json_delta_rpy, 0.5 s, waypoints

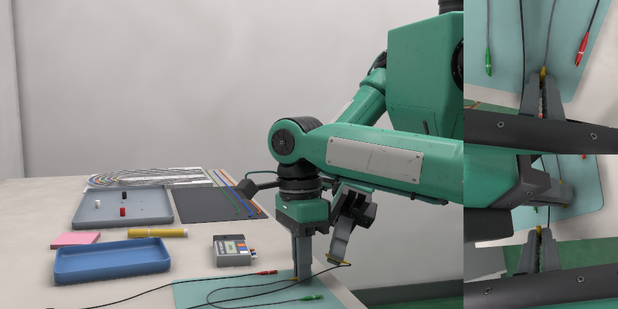R 420 379 43, 38 71 -59, 10 -67 -74, 5. L 472 375 13, -4 6 -100, 16 -98 -6, 5. Camera 616 1059 306, -5 -99 -15, -100 5 -1

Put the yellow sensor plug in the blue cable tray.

{"right": {"position": {"x": 0.0, "y": 0.1, "z": 0.0}, "grip": 0.00}, "left": {"position": {"x": -0.3, "y": -0.1, "z": -0.2}, "rotation": {"roll": 0.1, "pitch": -0.1, "yaw": -0.1}, "grip": 0.18}}
